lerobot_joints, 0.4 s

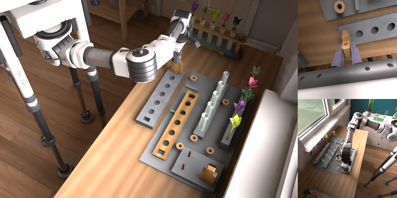R joints -19 105 -99 106 101 -78 97, 397 464 896, 1 0 -100, 44 -90 0, 18. Torso joints 623. Base. Camera 1083 -234 1880, -47 37 -80, 60 80 1
{"j1.pos": -19.5, "j2.pos": 104.7, "j3.pos": -98.9, "j4.pos": 106.0, "j5.pos": 101.4, "j6.pos": -78.0, "j7.pos": 96.9, "grip.pos": 16, "t1.pos": 623.2, "forward.pos": 0.0, "left.pos": 0.0, "turn_left.pos": 0.0}

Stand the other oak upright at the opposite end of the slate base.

{"j1.pos": -19.4, "j2.pos": 105.6, "j3.pos": -99.1, "j4.pos": 106.2, "j5.pos": 102.2, "j6.pos": -77.6, "j7.pos": 96.8, "grip.pos": 31, "t1.pos": 623.4, "forward.pos": -0.2, "left.pos": 0.0, "turn_left.pos": 0.0}
